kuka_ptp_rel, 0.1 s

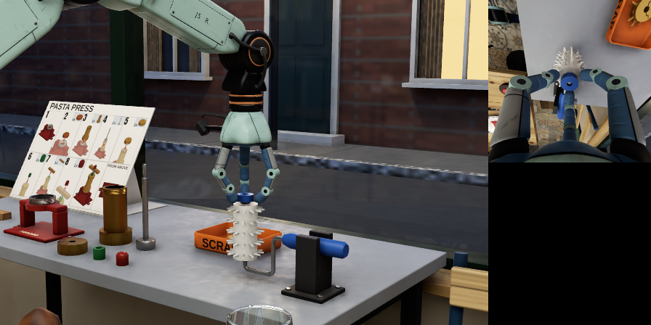R joints 22 37 69 4 65 7, 551 -222 156, 1 0 -100, 87 -50 1, 38, tips 0 -27 147, 23 13 146, -24 14 147. Torso joints 223. Base. Camera -563 -803 403, 88 46 -15, 46 -89 0

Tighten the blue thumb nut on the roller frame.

GRIP(31.9)
SET_thumb({thumb_x 0.0, thumb_y 5.1, thumb_z 0.0})
SET_index({index_x -3.7, index_y -1.9, index_z 0.1})
SET_middle({middle_x 5.6, middle_y -2.9, middle_z 0.2})
